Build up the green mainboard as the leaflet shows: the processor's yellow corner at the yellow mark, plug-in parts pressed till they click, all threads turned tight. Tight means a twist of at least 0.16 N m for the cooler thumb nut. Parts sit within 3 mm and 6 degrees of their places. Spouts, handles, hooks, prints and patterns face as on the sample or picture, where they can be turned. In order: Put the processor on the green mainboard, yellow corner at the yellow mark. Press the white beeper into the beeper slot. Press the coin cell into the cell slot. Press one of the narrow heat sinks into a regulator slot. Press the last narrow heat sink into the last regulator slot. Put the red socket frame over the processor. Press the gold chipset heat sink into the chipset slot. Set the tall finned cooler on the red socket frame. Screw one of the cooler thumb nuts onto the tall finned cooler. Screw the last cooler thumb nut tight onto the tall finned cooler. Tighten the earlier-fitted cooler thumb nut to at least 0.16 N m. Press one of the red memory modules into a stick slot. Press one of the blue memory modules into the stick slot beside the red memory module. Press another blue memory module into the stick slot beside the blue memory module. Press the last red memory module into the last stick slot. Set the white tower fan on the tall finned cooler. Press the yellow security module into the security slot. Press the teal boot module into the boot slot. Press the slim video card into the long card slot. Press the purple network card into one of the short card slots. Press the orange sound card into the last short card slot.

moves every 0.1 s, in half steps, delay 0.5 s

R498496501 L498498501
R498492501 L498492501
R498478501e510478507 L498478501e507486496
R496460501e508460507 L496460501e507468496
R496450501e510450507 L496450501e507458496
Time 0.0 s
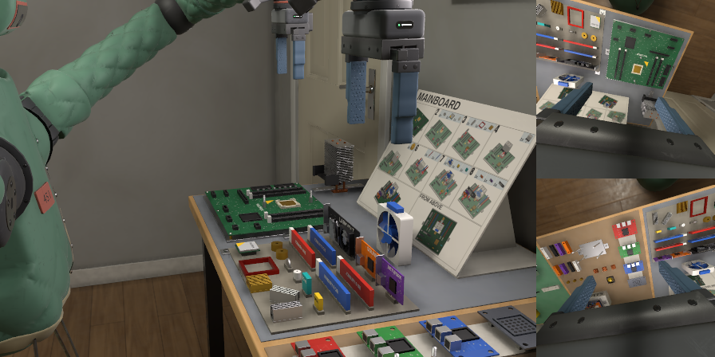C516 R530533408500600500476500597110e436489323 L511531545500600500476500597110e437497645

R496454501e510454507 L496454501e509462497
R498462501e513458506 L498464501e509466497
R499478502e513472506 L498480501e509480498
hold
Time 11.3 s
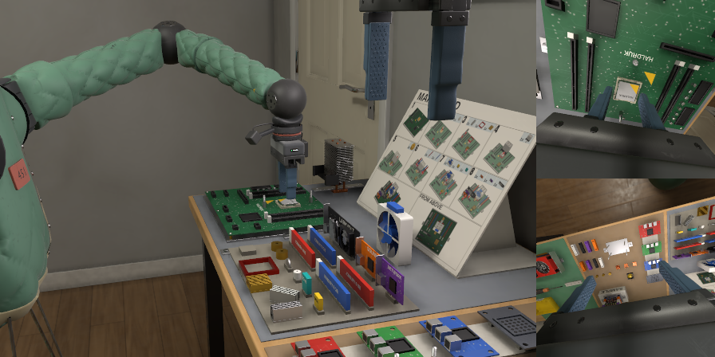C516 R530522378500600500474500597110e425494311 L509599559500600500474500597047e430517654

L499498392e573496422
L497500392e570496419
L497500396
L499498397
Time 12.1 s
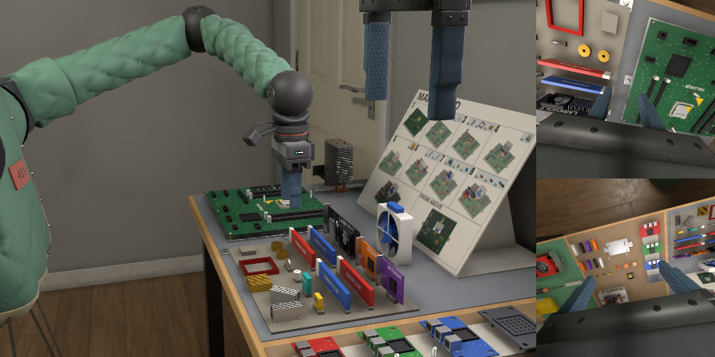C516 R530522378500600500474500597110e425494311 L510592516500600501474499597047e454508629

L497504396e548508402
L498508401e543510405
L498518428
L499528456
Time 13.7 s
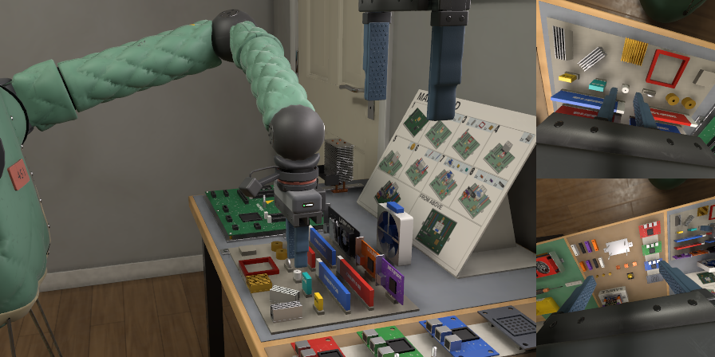C516 R530522377500600500474500597110e425493311 L510601469500600499474500597027e478511587

L497498501
hold
L497496501500500500473
hold
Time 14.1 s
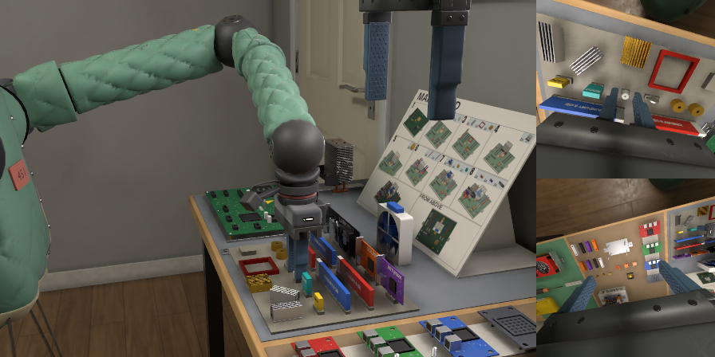C516 R530522378500600500474500597110e425493312 L510607469500600500474500597027e479514586

hold
hold
L497494501
L497474503
L492456512
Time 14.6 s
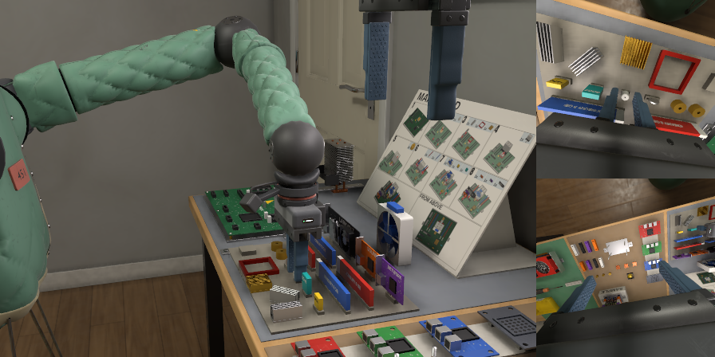C516 R530522378500600500474500597110e425493312 L510607469500600500474500597027e479515586

L477454541e481474534
L460464571
L449478593
L448488597500500500500
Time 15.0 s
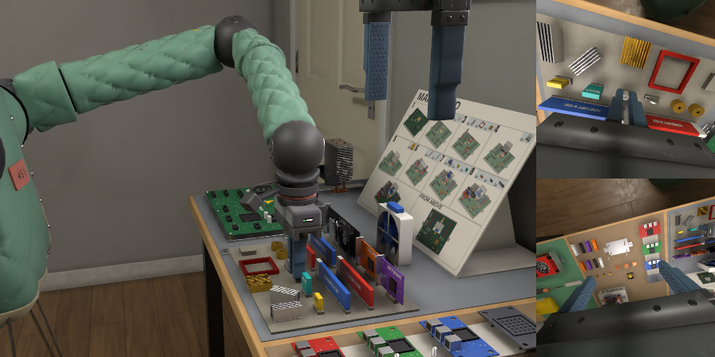C516 R530522378500600500474500597110e425493312 L510606469500600500474500597011e479515586

L447494601e454494586
L446494598
L445494600
L446494598e441502586
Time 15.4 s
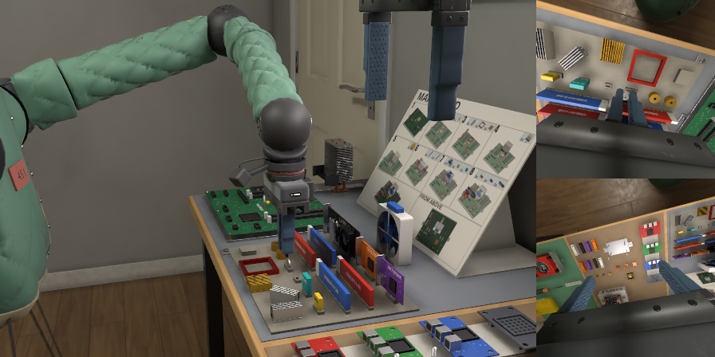C516 R530522378500600500474500597110e425493312 L505598479500600500474500597011e474509595

L448494597e438502581
L451494589e438504577
L460502571
L474510548
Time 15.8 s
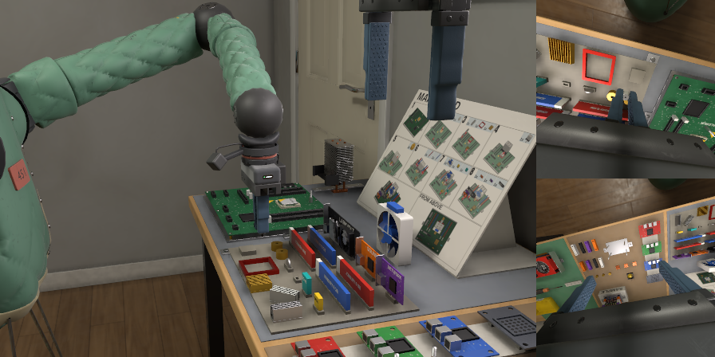C516 R530522378500600500474500597110e425493311 L494597500501600499474501597011e464507615

L486508523
L496502507
hold
hold
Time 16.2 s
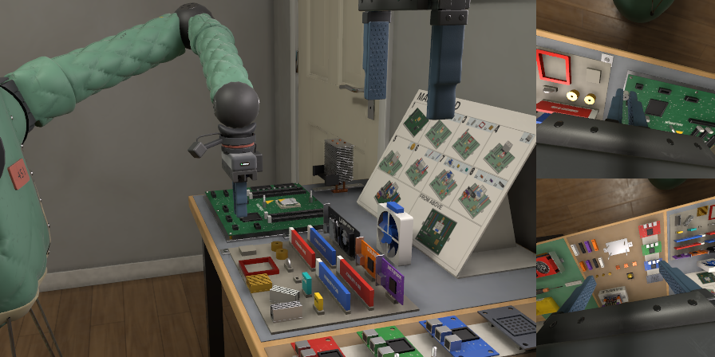C516 R530522378500600500474500597110e425494311 L483596519500600499474501597011e449506633

L497504501
L497514501
L497518501
L497516501
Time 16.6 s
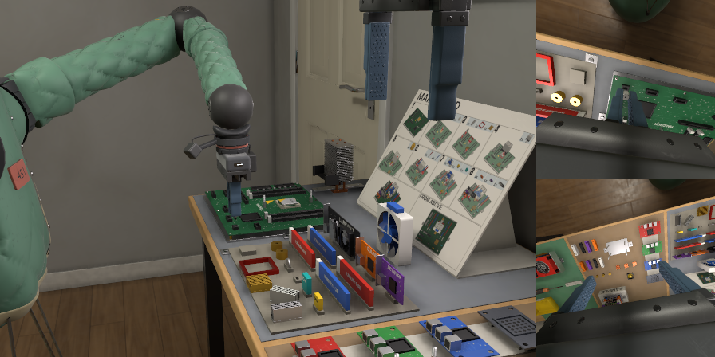C516 R530522377500600500474500597110e425494311 L481598523500600500474500597011e445508639

L497518501
L497522501
L497530501e515518492
L497536501e516518490
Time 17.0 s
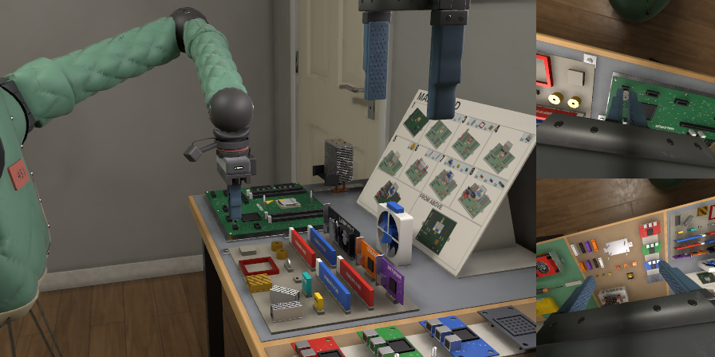C516 R530522378500600500474500597110e425494311 L481600523500600500474500597011e445509639

L499538502
L499534502
L499516502
R499496502 L497504503
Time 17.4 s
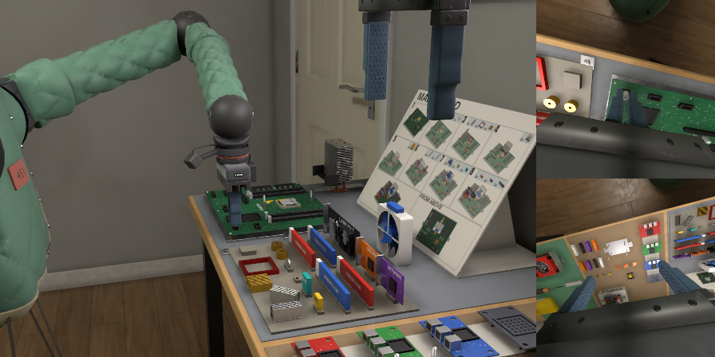C516 R530522377500600500474500597110e425494311 L481603523500600500474500597011e446511639

L497496503
L497492501
hold
hold
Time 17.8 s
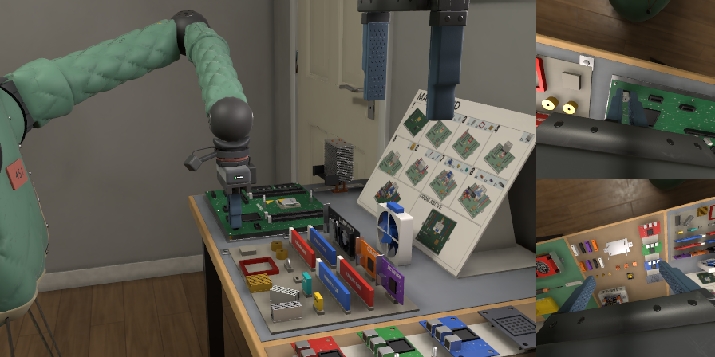C516 R530522378500600500474500597110e426493312 L481604523500600500474500597011e447511638

hold
hold
L497498501
hold
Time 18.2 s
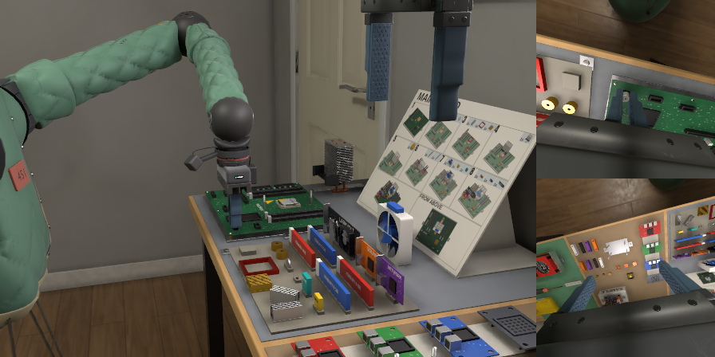C516 R530522378500600500474500597110e425494312 L481604523500600500474500597011e446512638

hold
hold
L497498501500500500512
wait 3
L497496501
L498476499
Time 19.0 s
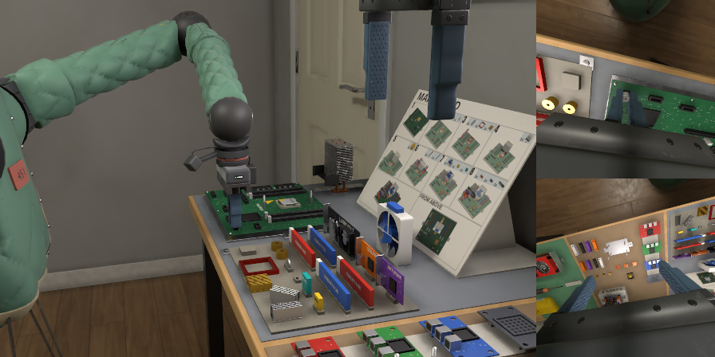C516 R530522378500600500474500597110e425494311 L481604523500600500474500597011e446511638

L501450496500498500500
L506440487499486502500
L512448475499472502500e515474473
L519466468499464504500e524476464
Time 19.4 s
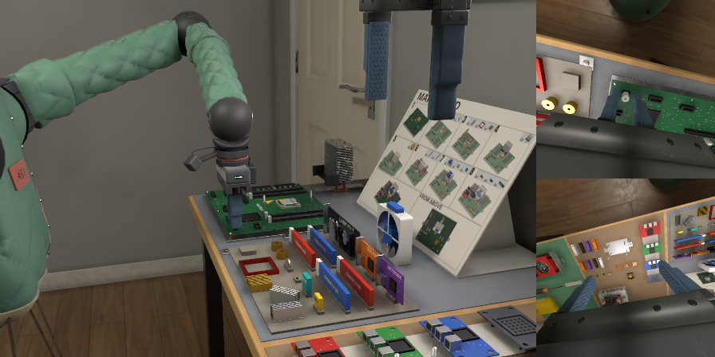C516 R530522378500600500474500597110e425494311 L481604523500600500474500597023e446511638

L520478464497464503500
L520488464497462503500
L519492468497462501500
L517496468497462501500
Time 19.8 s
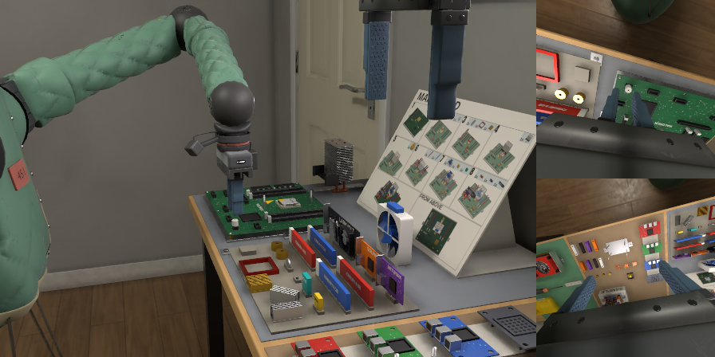C516 R530521378500600500474500597110e425494311 L482595521499600500468500595023e445508638

L517496468497464501500
L517498468497464503500e526496464
L518500470497464503500
L515502471497464501500
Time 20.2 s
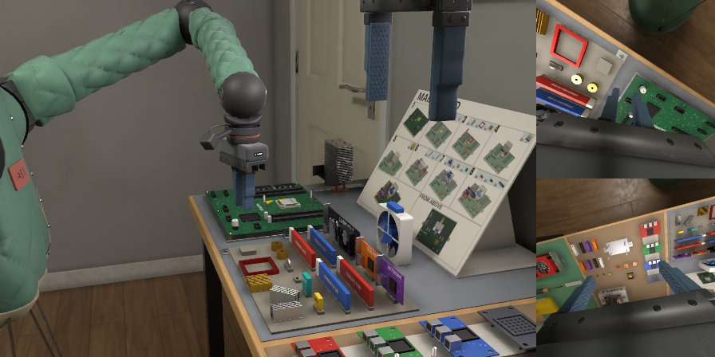C516 R530522377500600500474500597110e425494311 L487592513497600498444500583023e450503631

L515502471496462501500
L515502471496462501500
L515502471497464501500
L518502470497464501500e522496465
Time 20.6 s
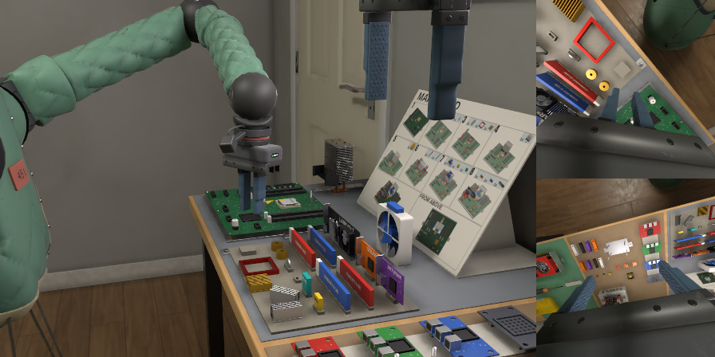C516 R530522378500600500474500597110e425494311 L491591507496600496424500565023e454502625

L519502468496462501500
L519502468496462499500
L518502470496464499500
L519504466496462499500
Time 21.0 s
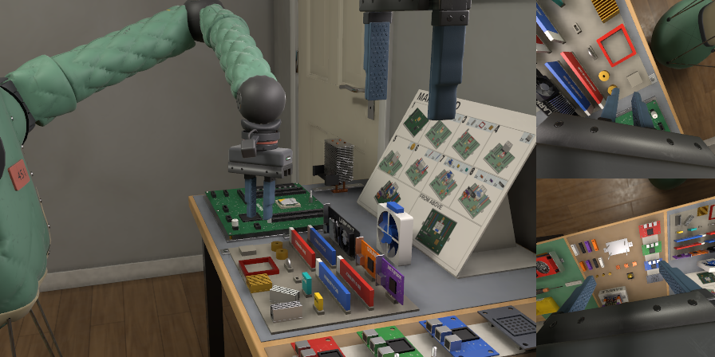C516 R530522378500600500474500597110e425493312 L495592500496600492409500542023e458501620

L519504466496464501500
L522504463496464499500e522494459
L523504461496464499500
L519508466496468499500
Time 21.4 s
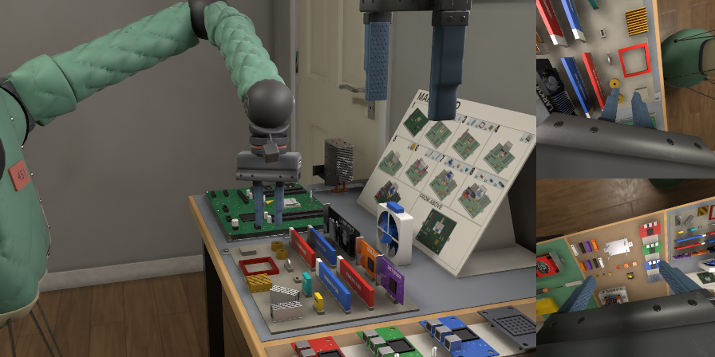C516 R530522377500600500474500597110e425494312 L499593493498599490401500515023e461500614

L514514477496476499500
L506512489498486499500
hold
hold
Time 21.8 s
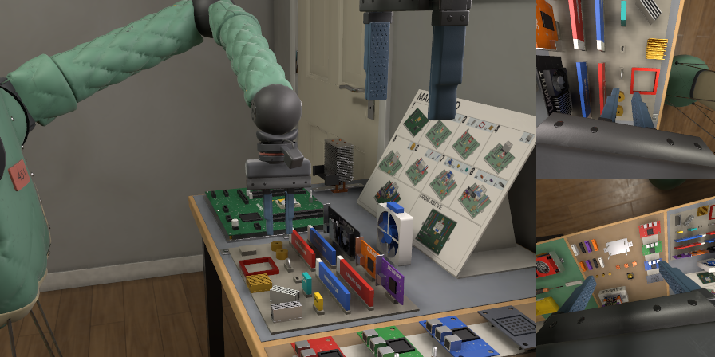C516 R530522378500600500474500597110e425494312 L504595486502599487401500489023e464498607

hold
L497510501500502500491
L497524501
L497530501
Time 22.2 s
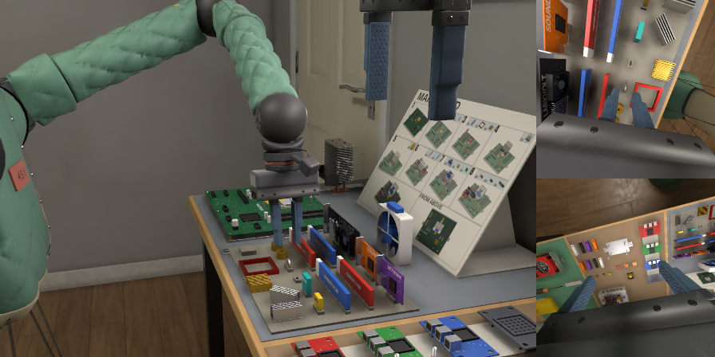C516 R530522378500600500474500597110e425493312 L507598481504599486404500474023e467498601

L499526502
L497524501
L497520501
L498510499
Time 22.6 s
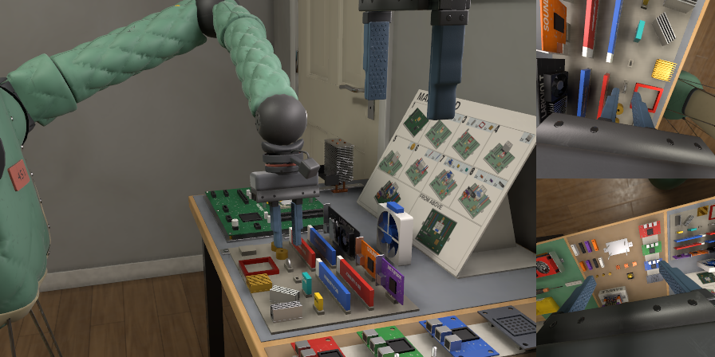C516 R530522377500600500474500597110e425493312 L507599481503599486403500474017e467498601

L498502499
hold
hold
L497496501501500498486
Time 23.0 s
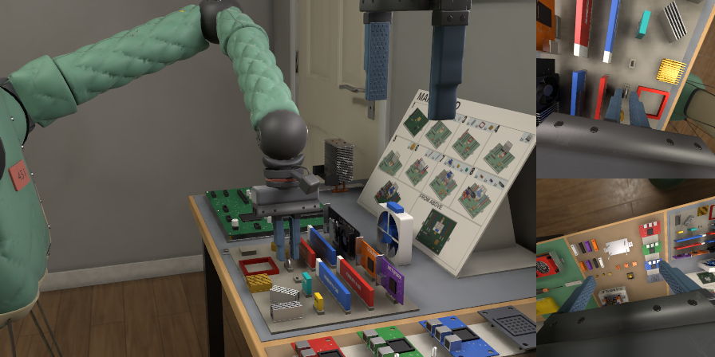C516 R530522378500600500474500597110e425493312 L507605481503599486403500475014e469502600

hold
hold
L497498501
hold
hold
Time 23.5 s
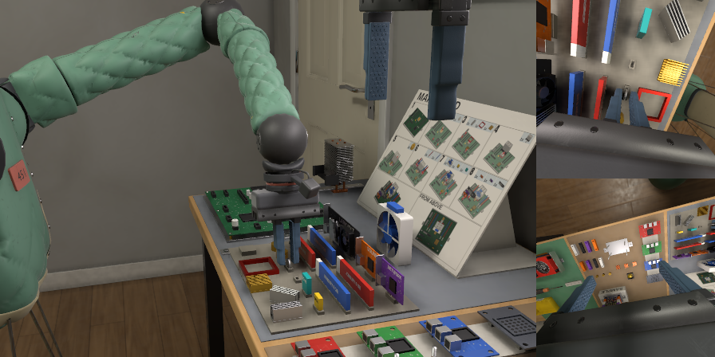C516 R530522378500600500474500597110e425493312 L507607481503599486403500475014e470503600

L496488505e501500496
L495470509e495490503
L485462529e484488522
L469470564502500501500e470486549
L456482593504500501500e457490570
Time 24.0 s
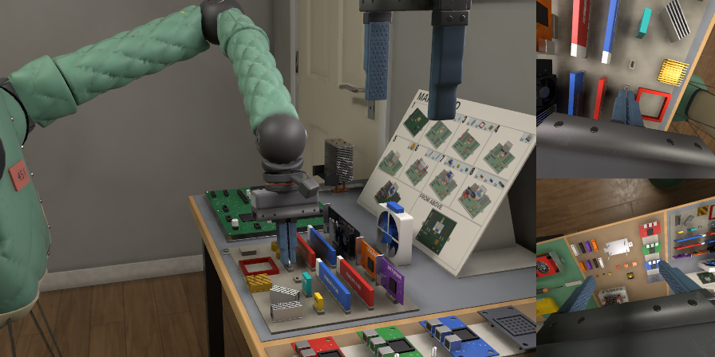C516 R530522378500600500474500597110e425493312 L507606481504599486403500475002e470502600

L449488606506500502500e450494577
L449490608508500502500e447494575
L449490608508500502500e440492575
L450490606508500502500e436494574
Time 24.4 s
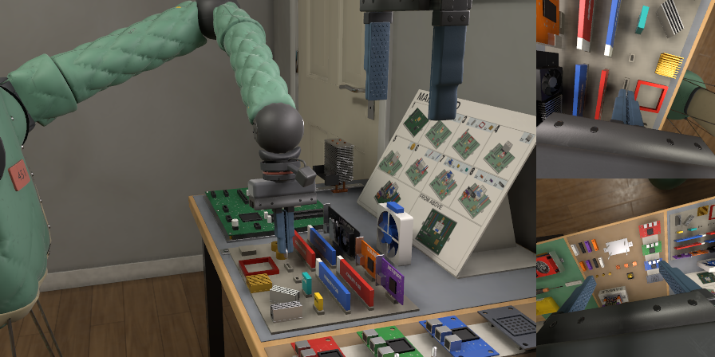C516 R530522377500600500474500597110e425493312 L505602485504599486403501475002e467499602

L449490608508500502500e433496573
L448488609508498502500e428500576
L448490609508500502500e424504572
L449490608508500502500e421508571
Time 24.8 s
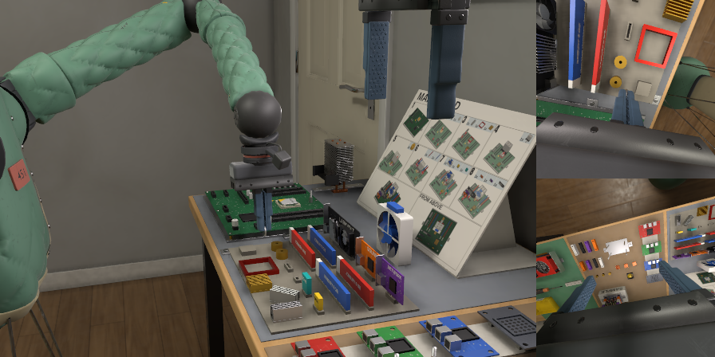C516 R530521378500600500474500597110e425493312 L495599507503599490403501475002e455496619

L449490608508500502500e414510571
L458494594e425514558
L469506566504500501500
L482508538
